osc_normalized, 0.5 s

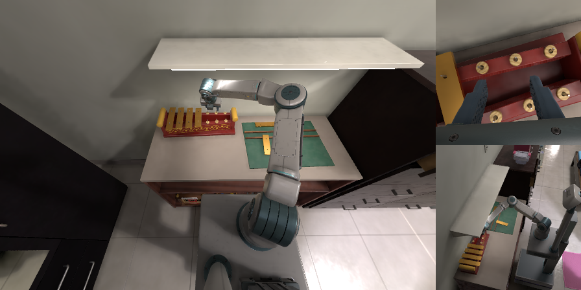R 683 184 172, 43 -6 -90, -15 -99 0, 49. Base. Camera -4 150 776, 57 0 -82, 1 -100 0

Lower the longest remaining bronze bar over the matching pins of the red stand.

[0.029, -0.582, 0.000, -0.015, -0.035, -0.584, 0.10, 0.000, 0.000, 0.000]
